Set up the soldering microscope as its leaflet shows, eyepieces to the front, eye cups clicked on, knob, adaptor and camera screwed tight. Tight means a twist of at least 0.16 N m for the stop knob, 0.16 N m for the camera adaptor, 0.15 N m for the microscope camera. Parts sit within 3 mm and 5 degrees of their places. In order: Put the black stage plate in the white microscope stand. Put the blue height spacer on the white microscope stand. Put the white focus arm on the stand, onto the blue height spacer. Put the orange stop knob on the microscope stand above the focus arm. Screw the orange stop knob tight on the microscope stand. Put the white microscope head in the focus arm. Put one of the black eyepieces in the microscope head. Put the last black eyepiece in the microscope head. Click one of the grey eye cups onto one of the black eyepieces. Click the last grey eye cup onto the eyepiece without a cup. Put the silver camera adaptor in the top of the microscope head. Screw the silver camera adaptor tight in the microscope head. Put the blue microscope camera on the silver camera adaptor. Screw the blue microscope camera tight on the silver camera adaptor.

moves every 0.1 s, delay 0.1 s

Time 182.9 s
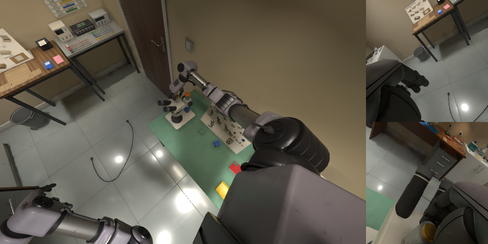C566 R491683381502600501406502465026t514527624i522568625m505568625r488562621l468563609e558628327 L380642235500600500584500446096t515512623i526395624m505394625r484394622l460398603e460641199 E443566

R500502500501551501500t503517495i499489497m500494498
R501502500501551501500t502515496i499491497m500495498
R501502499501552501500t502513497i499492498
R500502499501552501500t502514497i499490498
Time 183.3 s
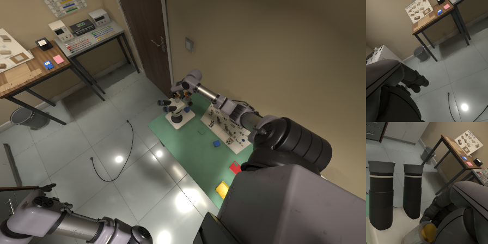C566 R491683381501600500408501539027t515526624i522568625m505568625r488562621l468563609e571635317 L380642235500600500584500446096t515512623i526395624m505394625r484394622l460398603e460641199 E443566

R500502500501552501500t503520494i499488497m500493498
R500502500501552500500t503523493i499486497
R500502500501552499500
R500502500501551499500t503522493i499487496
